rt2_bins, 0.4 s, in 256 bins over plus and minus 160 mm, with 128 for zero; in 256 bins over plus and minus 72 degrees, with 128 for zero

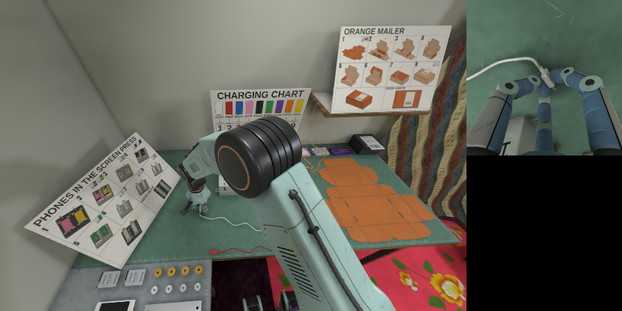R 422 296 20, -2 0 -100, 87 49 -1, 4, tips 0 -6 147, 15 8 146, -5 4 147. Base. Camera 55 201 695, 70 -8 -71, -12 -99 0

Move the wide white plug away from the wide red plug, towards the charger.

0 129 128 125 128 128 128 255 128 128 128 128 128 128 128 128 128 128 128 128
